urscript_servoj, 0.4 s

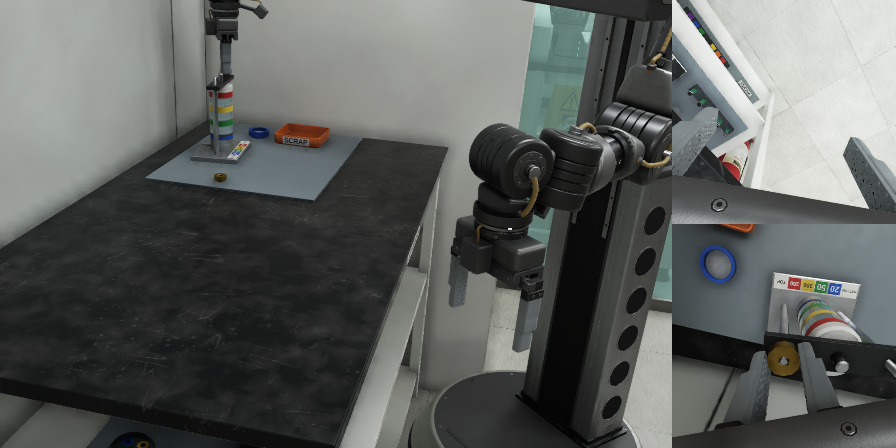R joints 74 64 -91 45 -74 6 89, 456 -699 985, 0 0 -100, 30 95 0, 26. L joints 25 2 19 78 -28 -103 9, 549 348 880, 0 0 -100, 0 100 0, 110. Torso joints 900. Base. Camera 1145 935 1348, -49 -78 -39, -86 51 4
servoj([1.2908, 1.1126, -1.5933, 0.7795, -1.2858, 0.1053, 1.5606]) # right
rq_move(195) # right
servoj([0.4281, 0.0357, 0.3364, 1.3579, -0.4859, -1.8010, 0.1534]) # left
rq_move(0) # left
set_torso([0.900])
set_base([0.000, 0.000, 0.0000])

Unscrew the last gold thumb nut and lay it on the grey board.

servoj([1.3608, 1.1141, -1.7555, 0.8135, -1.2286, 0.1861, 0.7380]) # right
rq_move(214) # right
set_base([0.000, 0.000, -0.0002])
